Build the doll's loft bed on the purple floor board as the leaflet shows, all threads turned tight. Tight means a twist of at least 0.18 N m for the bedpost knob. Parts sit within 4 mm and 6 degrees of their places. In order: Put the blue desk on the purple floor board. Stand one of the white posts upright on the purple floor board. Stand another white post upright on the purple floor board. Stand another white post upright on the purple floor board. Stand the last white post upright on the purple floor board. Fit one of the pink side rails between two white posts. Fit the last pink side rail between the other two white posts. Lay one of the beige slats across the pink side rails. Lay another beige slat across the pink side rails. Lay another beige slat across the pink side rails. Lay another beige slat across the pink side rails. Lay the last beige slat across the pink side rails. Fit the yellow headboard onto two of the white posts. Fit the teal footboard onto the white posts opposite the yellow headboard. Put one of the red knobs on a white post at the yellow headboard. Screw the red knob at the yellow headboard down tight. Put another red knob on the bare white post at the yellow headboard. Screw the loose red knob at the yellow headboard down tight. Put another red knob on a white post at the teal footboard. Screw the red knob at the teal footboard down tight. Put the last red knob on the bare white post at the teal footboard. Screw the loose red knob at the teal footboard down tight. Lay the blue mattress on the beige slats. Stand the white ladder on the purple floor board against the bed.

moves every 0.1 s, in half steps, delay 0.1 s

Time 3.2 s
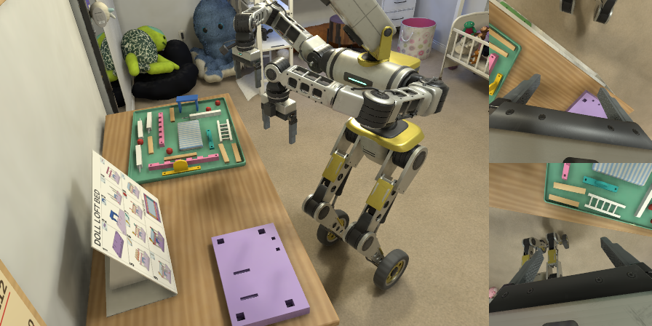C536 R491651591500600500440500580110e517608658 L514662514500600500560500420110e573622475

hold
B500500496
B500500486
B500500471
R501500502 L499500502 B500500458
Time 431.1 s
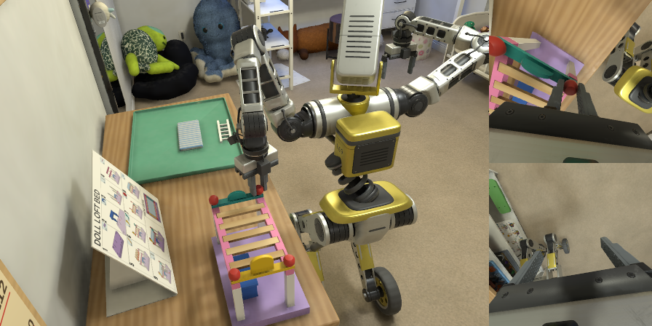C536 R642671623500600500597500523110e693628573 L495675461500600500586500551025e495591528

hold
L500500500500452500510
L500500500500404500509e431532508
L498500501500390500500
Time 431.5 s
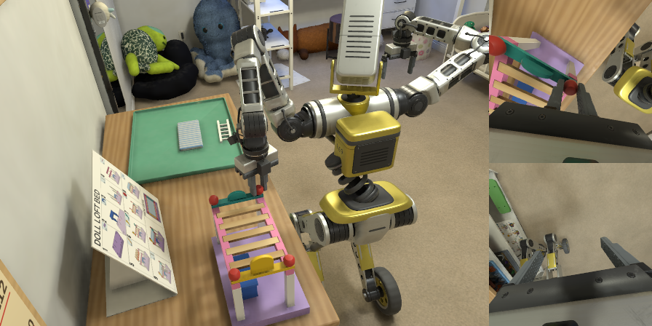C536 R642671623500600500597500523110e693628573 L495675461500600500579500561034e493592528

L498500501500390500500
L500500500500388500500e432544497
L502500499500388500500
L500502500500388500500
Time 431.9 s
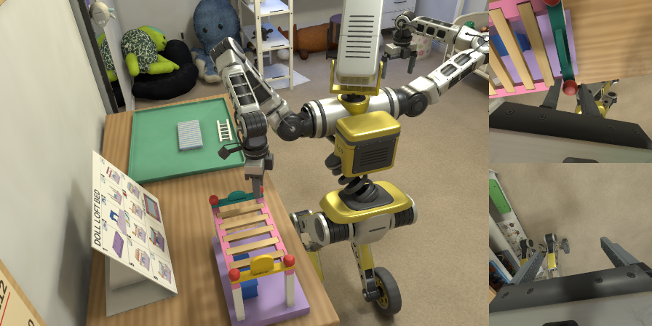C536 R642671623500600500597500523110e693628573 L495675461500600500506500600034e477601529

L500502500500390500500e445554489
L500500500500390500500
L500500500500388500500
L500500500500388500500e459554483
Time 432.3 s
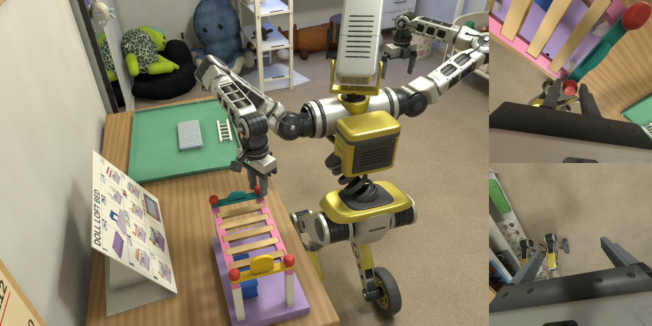C536 R642671623500600500597500523110e693628573 L495675461500600500429500570034e465612526

L500500500500390500500
L500500500500390500500
L500500500500388500500e472554475
L500500500500388500500
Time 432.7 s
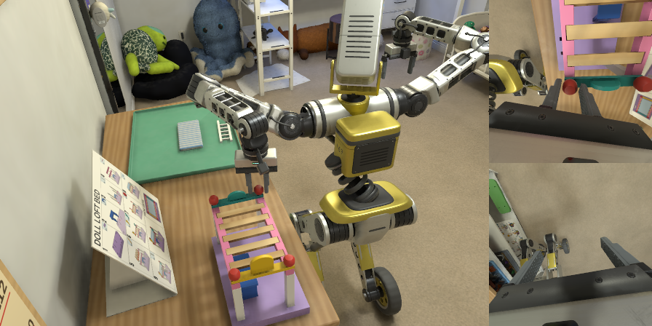C536 R642671623500600500597500523110e693628573 L495675461500600500400500493034e457624523

L500502500500390500500
L500500500500390500500e492526486
L500500500500388500500e498508494
L500500500501388502500e499502496
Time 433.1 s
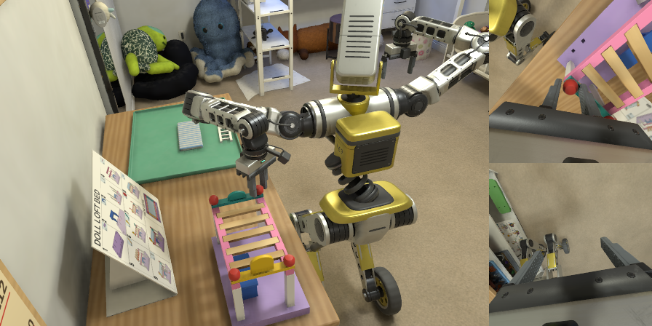C536 R642671623500600500597500523110e693628573 L495675461500600500440500420034e452633518

L500502500501388502500e499500498
L500502500502388499500e502496499
L501500502502388499500e500500500
L500500500500388500500e499502498
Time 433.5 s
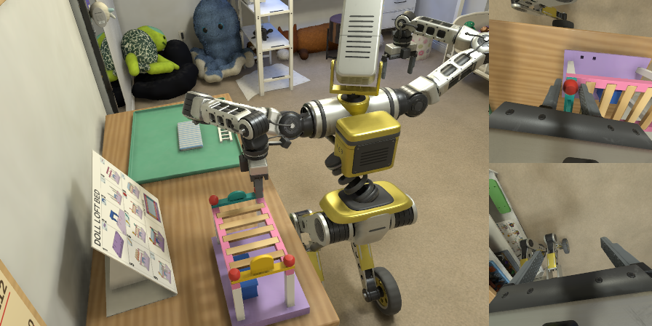C536 R642671623500600500597500523110e693628573 L495675461500600500520500402034e452633518

L500500500500388500500e501498502
L500500500500390500500e501498502
L500500500500390500500e498504499
L500500500500388500500e500500500
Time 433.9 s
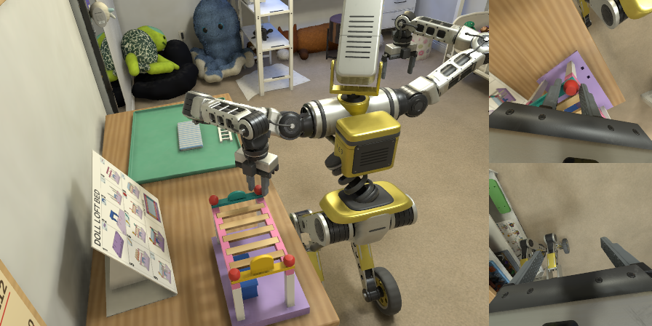C536 R642671623500600500597500523110e693628573 L495675461500600500587500451034e452634518

L500500500500396500500
L500500500500436500500
L500500500500478500500
L500500500500496500500
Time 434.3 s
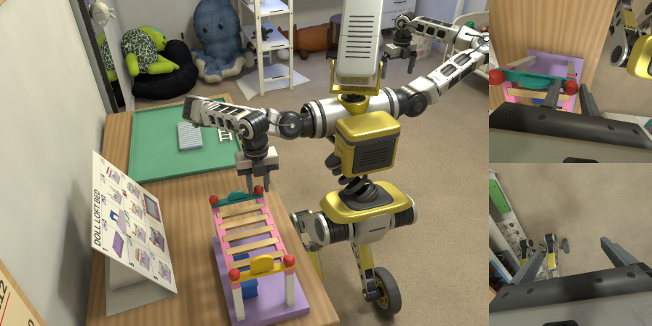C536 R642671623500600500597500523110e693628573 L495675461500600500598500518034e452636517

hold
hold
L500500500500548500466
L500500500500596500500
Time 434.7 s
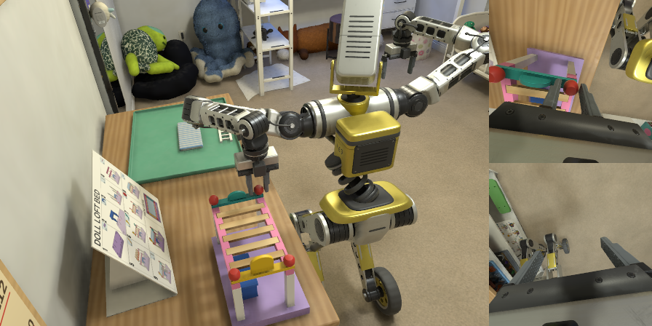C536 R642671623500600500597500523110e693628573 L495675461500600500599500515029e452636517

L500500500500612500500
L500500500500612500500
L500500500500612500500
L500500500500612500500
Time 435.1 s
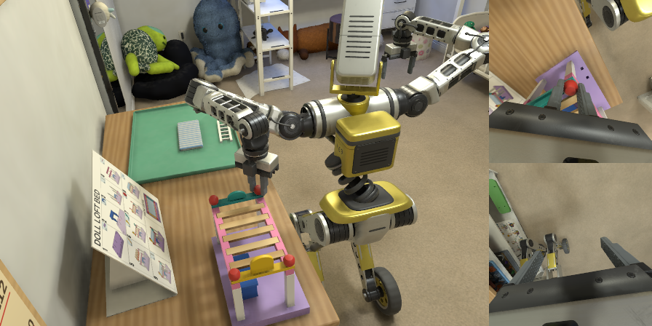C536 R642671623500600500597500523110e693628573 L495675461500600500584500445025e456626522

L498500501500610500500
L498500501500610500500
L498500501500612500500
L500500500500612500500
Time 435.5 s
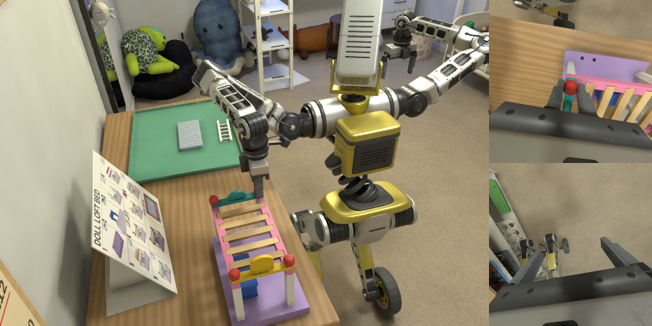C536 R642671623500600500597500523110e693628573 L495675461500600500504500400025e463614526

L500500500500612500500
L498500501500612500500
L498500501500612500500
L498500501500610500500
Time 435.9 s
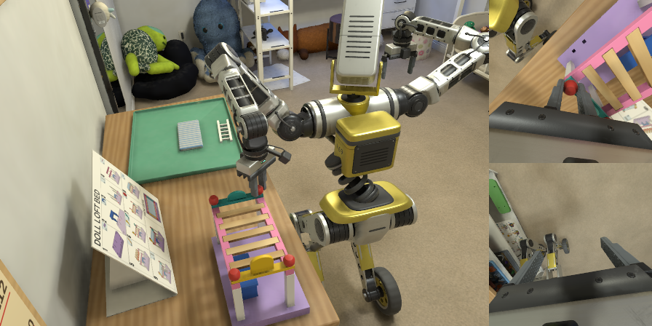C536 R642671623500600500597500523110e693628573 L495675461500600500427500432025e474603528

L499500502501610502500
L501500502501612502500e554468499
L500500500500612500500e529484498
L498500501500612500500e514492498
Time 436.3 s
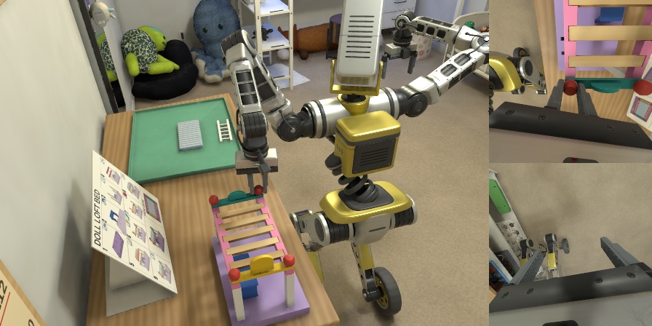C536 R642671623500600500597500523110e693628573 L495675461500600500400500510025e487595528

L498500501500612500500e504498501
L498500501500610500500e498502501
L500500500501610502500e496502501
L500500500501612502500e504498499
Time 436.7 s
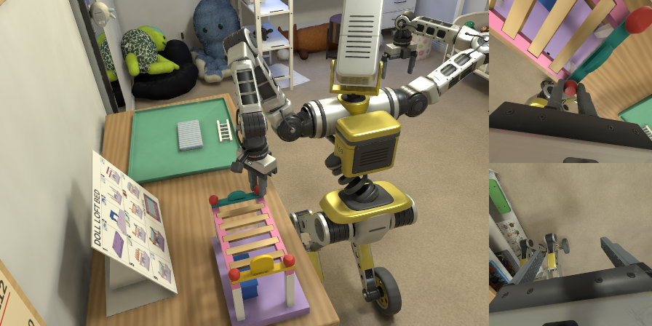C536 R642671623500600500597500523110e693628573 L495675461500600500441500581025e489594528

L500500500500612500500e508496500
L500500500500612500500e506498500
L500500500500612500500e502500499
L500500500500612500500e500498500
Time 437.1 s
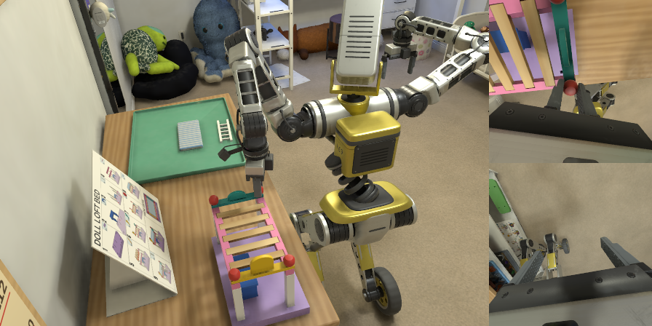C536 R642671623500600500597500523110e693628573 L495675461500600500523500597025e490594528

L500500500500612500500e524488495
L500500500500604500500e534484494
L500500500500564500500
L500500500500522500500
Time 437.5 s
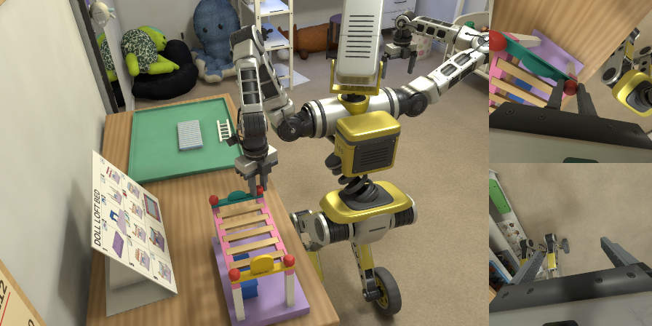C536 R642671623500600500597500523110e693628573 L495675461500600500581500558025e494592528

hold
hold
L500500500500454500510e464516506
L500500500500408500509
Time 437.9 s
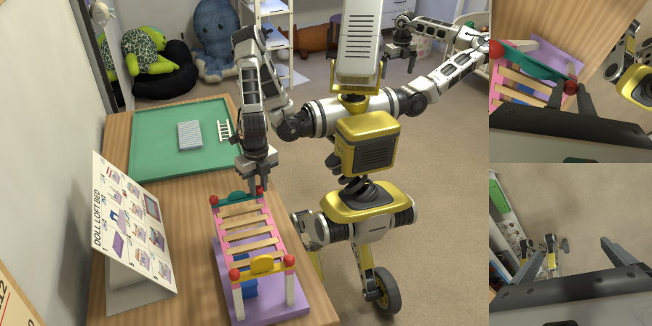C536 R642671623500600500597500523110e693628573 L495675461500600500587500550025e495591527

L498500501500394500500
L500498500500394500500e432540501
L500500500500392500500
L500502500500392500500
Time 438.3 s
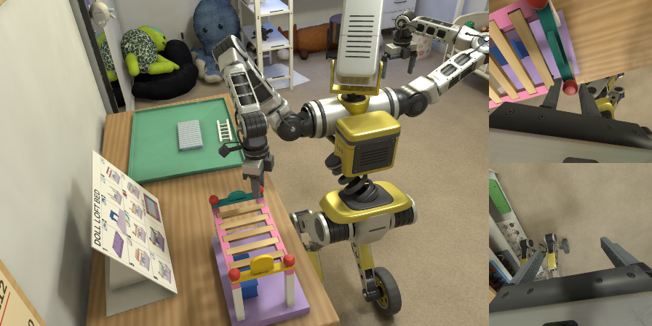C536 R642671623500600500597500523110e693628573 L495675461500600500520500598034e480598529

L500500500500394500500e443548492
L500500500500394500500
L500500500500394500500
L500500500500392500500e456552486
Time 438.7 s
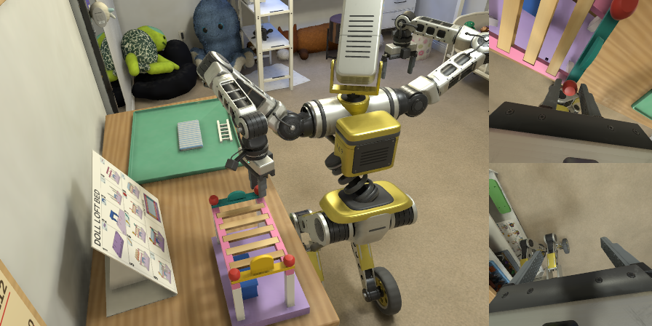C536 R642671623500600500597500523110e693628573 L495675461500600500442500581034e468609527

L500500500500392500500
L500502500500394500500e463552482
L500500500500394500500
L500500500500392500500
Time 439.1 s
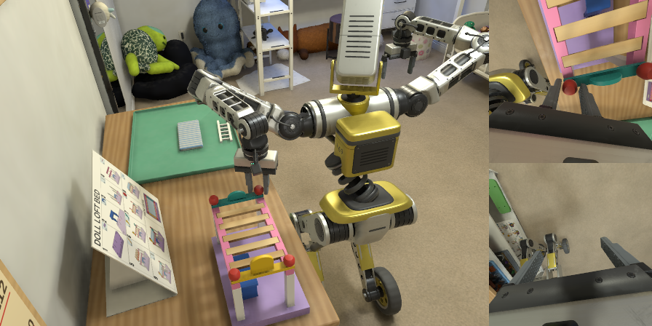C536 R642671623500600500597500523110e693628573 L495675461500600500403500523034e459620524

L500500500500392500500e474552476
L500500500500394500500
L500500500500394500500
L500500500500392500500e494520487
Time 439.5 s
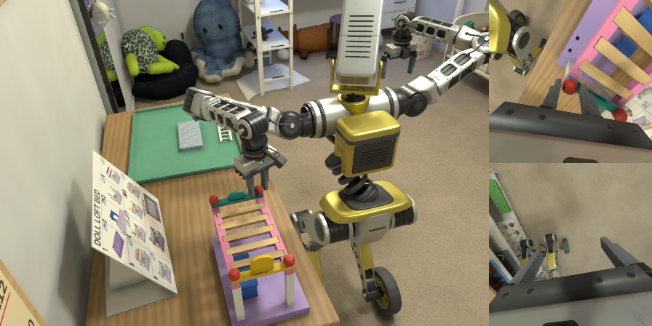C536 R642671623500600500597500523110e693628573 L495675461500600500423500436034e453631519

L500502500500392500500e502498499
L501500502500392500500e501500498
L501500502500392500500e499506496
L500500500500400500500e504492501
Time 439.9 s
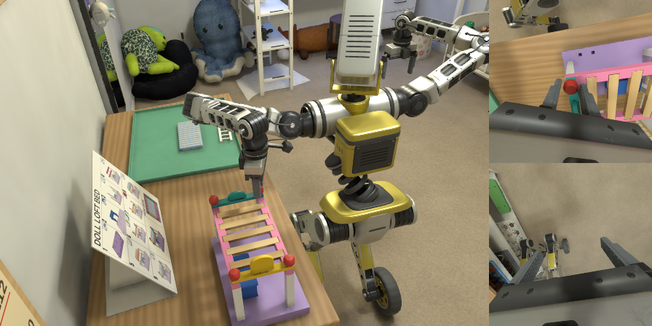C536 R642671623500600500597500523110e693628573 L495675461500600500495500400034e452634518

L500500500500438500500
Le503492503
hold
hold
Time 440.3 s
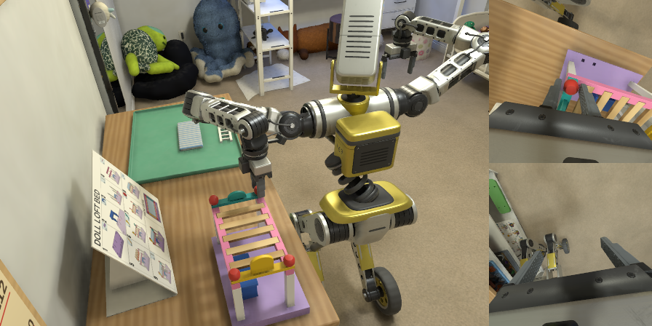C536 R642671623500600500597500523110e693628573 L495675461500600500532500405034e453633519

L500500500500548500466
L500500500500596500500
L502500499500612500500
L500500500500612500500e527450519
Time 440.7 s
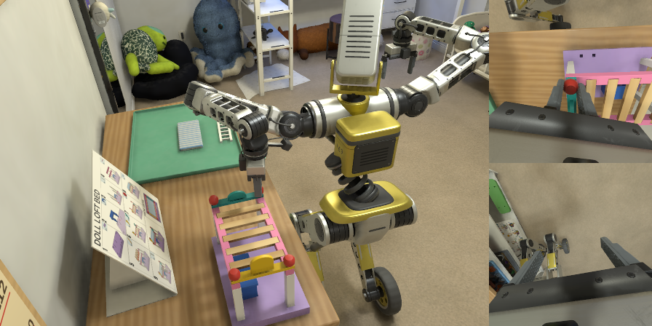C536 R642671623500600500597500523110e693628573 L495675461500600500486500401025e455628521

L500500500500614500500
L500500500500614500500
L500500500500614500500
L500500500500614500500
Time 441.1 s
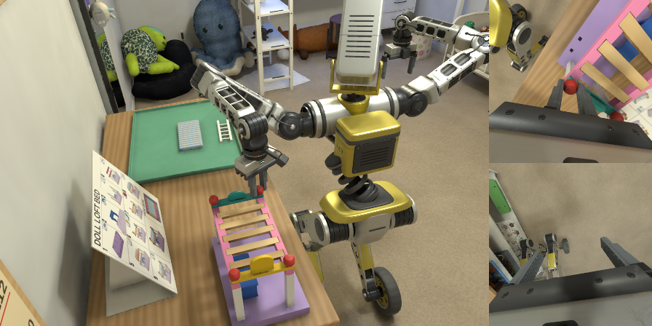C536 R642671623500600500597500523110e693628573 L495675461500600500415500447025e462616525

L499500498501612502500e547452509
L499500498500612500500
L498500499500614500500
L498500499500606500500
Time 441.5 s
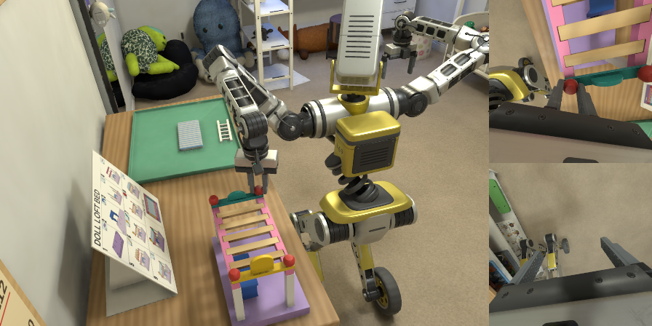C536 R642671623500600500597500523110e693628573 L495675461500600500404500529025e472605528

L498500499500566500500
L498500499500524500500
hold
hold
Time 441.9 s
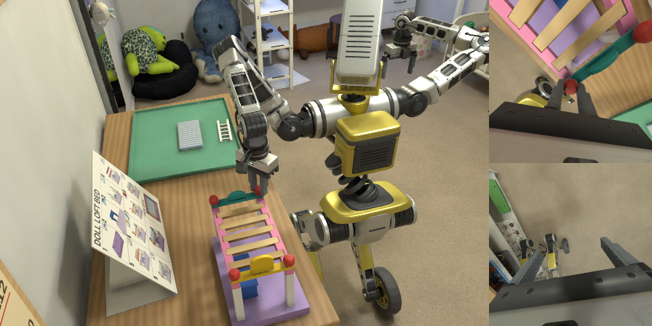C536 R642671623500600500597500523110e693628573 L495675461500600500423500564025e481599529

L498500499501524502500
L498500499501544502500
L496500499500532500500
hold
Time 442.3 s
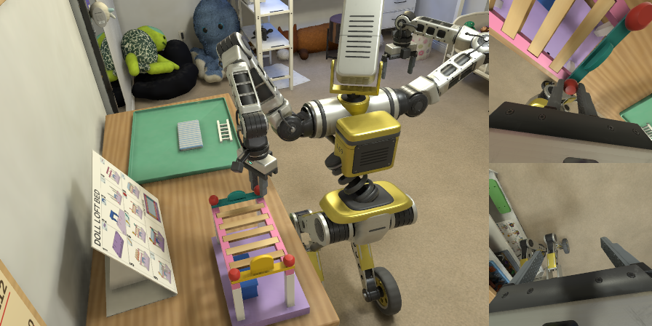C536 R642671623500600500597500523110e693628573 L495675461500600500437500578025e484597529

hold
L496500499501502502512
hold
hold
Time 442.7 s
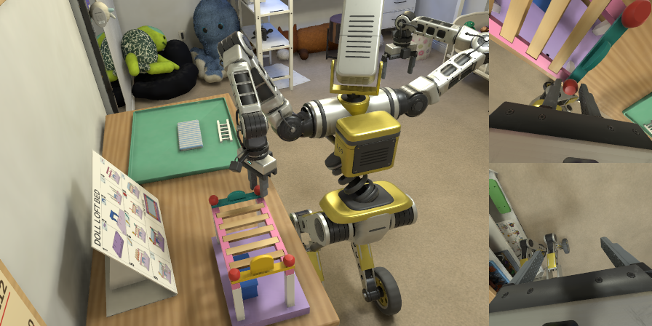C536 R642671623500600500597500523110e693628573 L495675461500600500439500579037e484596528

hold
L500498500
L500486500
L502474499
L502464501
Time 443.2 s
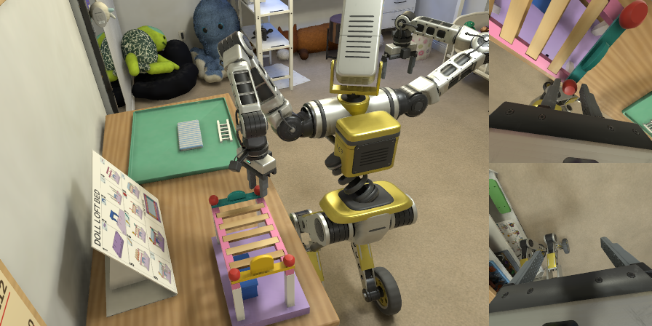C536 R642671623500600500597500523110e693628573 L495674461500600500439500579037e485596529

L500464500
L500478500
hold
L500500500
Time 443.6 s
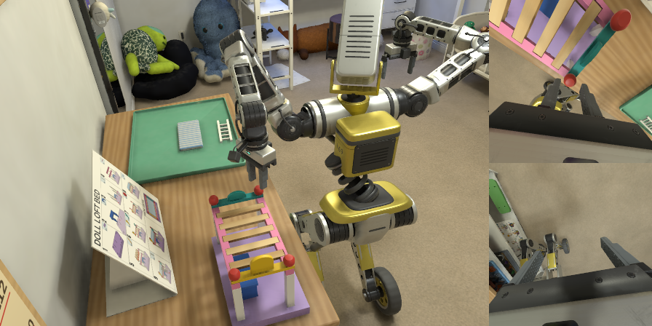C536 R642671623500600500597500523110e693628573 L495667461500600500439500579037e486595531

hold
L499500502500500500540
L491498519500496500540
L480498539500492500540
L470498561500488500533
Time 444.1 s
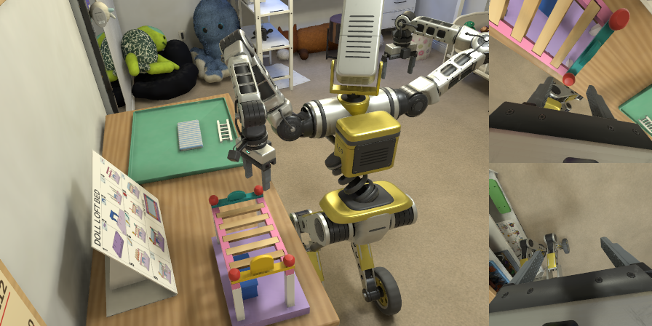C536 R642671623500600500597500523110e693628573 L495667462500600500438500579064e486596533

L460500576500484500500
L441512584500480500500e472548590
L424522583502478499500e472558588
L415528581502478499500
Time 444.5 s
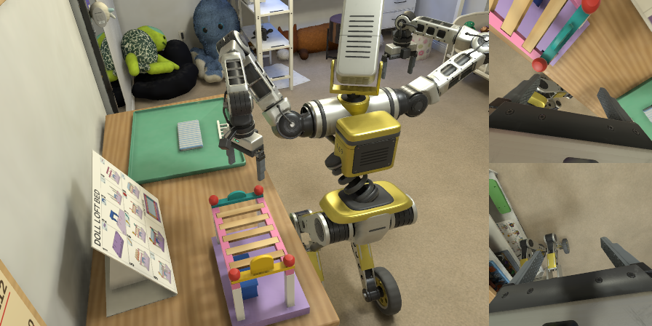C536 R642671623500600500597500523110e693628573 L485668479500600499429500571110e481603550

L414528584501480502500
L420528590501482502500
L429528598502482501500
L442526607502482501500
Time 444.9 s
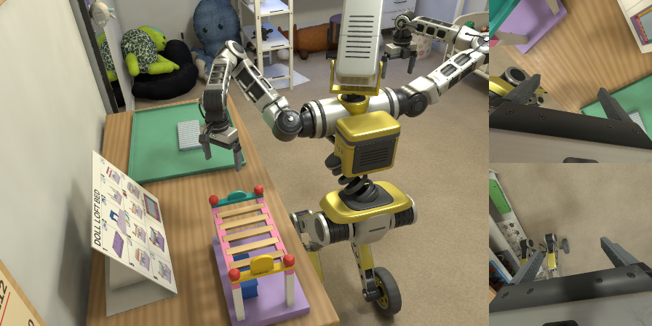C536 R642671623500600500597500523110e693628573 L467674497501600499419501559110e479617568

L452526612501482502500
L466528616501480502500
L477528619502480501500
L488530620502478501500
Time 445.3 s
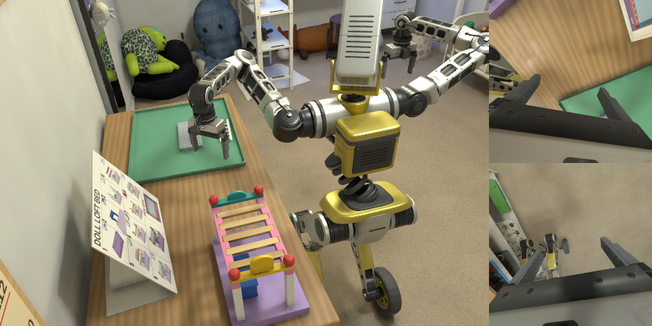C536 R642671623500600500597500523110e693628573 L456680521501600499411501546110e488632586

L491532619502476501500
L483534618502476501500e570546533
L467534614500478500500e558518518
L454532614500478500500e534518511
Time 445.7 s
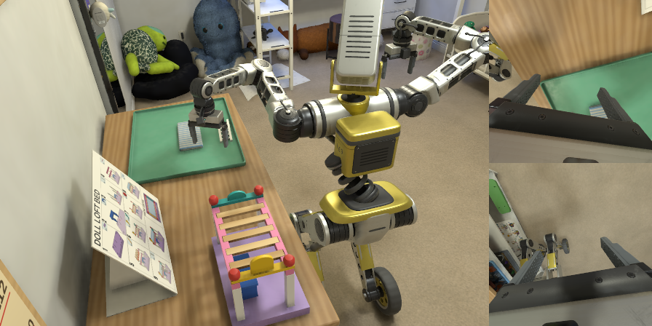C536 R642671623500600500597500523110e693628573 L454687544500600499405500532110e504645596

L448528613502478501500e512526507
L447530611502478501500e504526505
L447530611502478501500
L447530611502478501500
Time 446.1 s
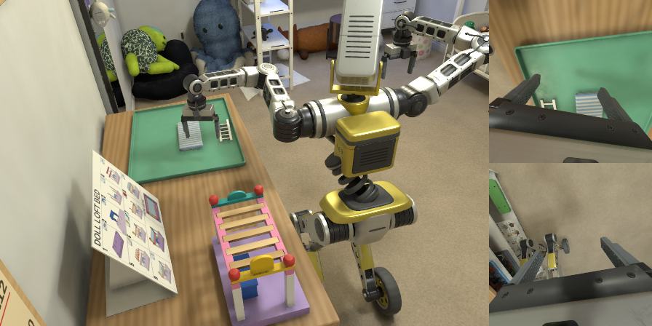C536 R642671623500600500597500523110e693628573 L443695571501600499401501513110e508650598

L445528612503478503500
L445528612501480504500
L449528609502480501500
L455526595502482501500
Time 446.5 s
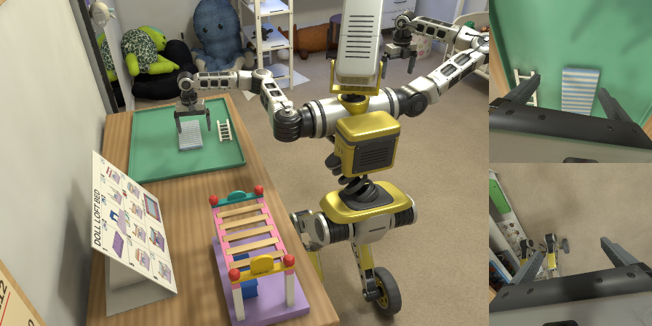C536 R642671623500600500597500523110e693628573 L431702595501600499400501497110e503655597

L461518578502484501500
L471512558502488501500
L479506542503494503500
L487502527503496503500
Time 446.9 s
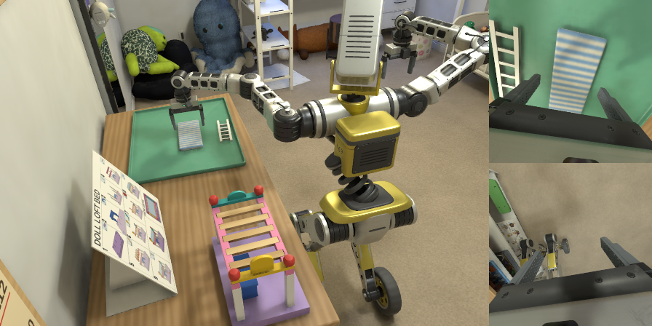C536 R642671623500600500597500523110e693628573 L423707612501600499401501484110e492657594

L491500513
L495500506
hold
L501500502500500500500
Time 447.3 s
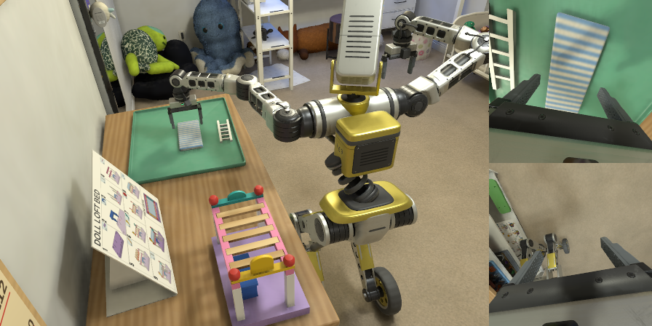C536 R642671623500600500597500523110e693628573 L422708615500600500402500483110e490657593

hold
hold
hold
L499510498
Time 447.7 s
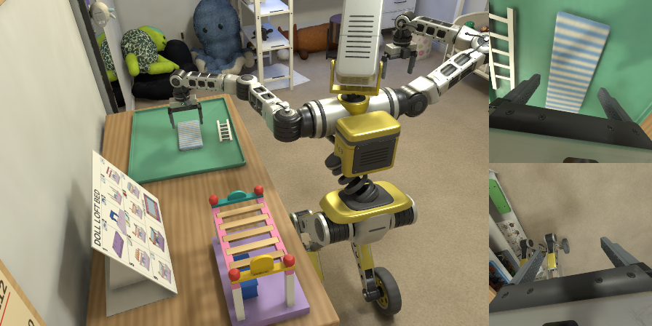C536 R642671623500600500597500523110e693628573 L422708616500600500402500483110e490657593

L499524498
L502544499
L501554502
L500546500
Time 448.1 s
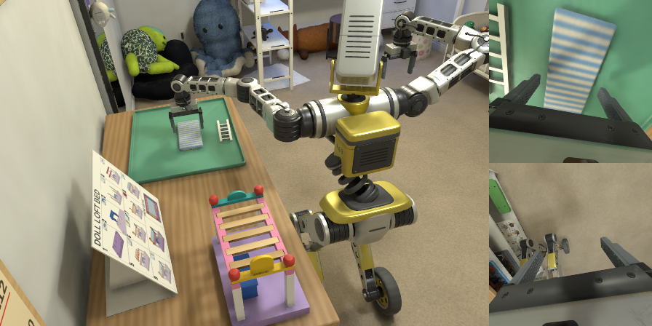C536 R642671623500600500597500523110e693628573 L422713615500600500402500482110e490660593

L500532500
L502516499
hold
hold
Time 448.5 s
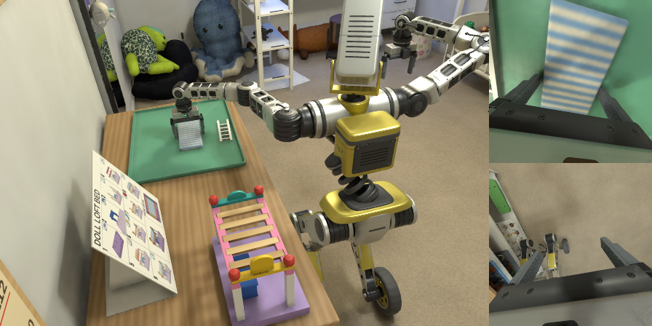C536 R642671623500600500597500523110e693628573 L422721615500600500402500482110e490664593

L498500501500500500460
L498500501500500500460
L500500500500500500460
L500500500500500500490
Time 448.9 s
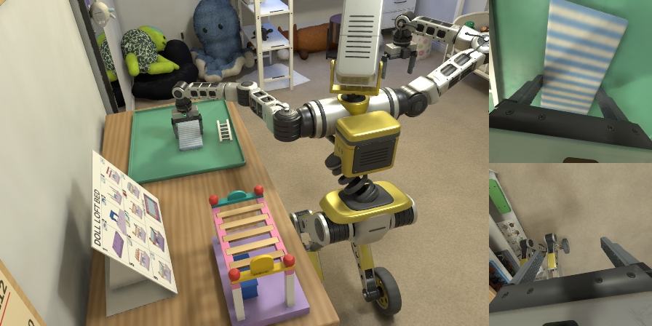C536 R642671623500600500597500523110e693628573 L422721615500600500402500482099e490664593

L500500500500500500490
L500500500500500500490
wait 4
L500480500
L500460500
L500452500500498500500
L502458499
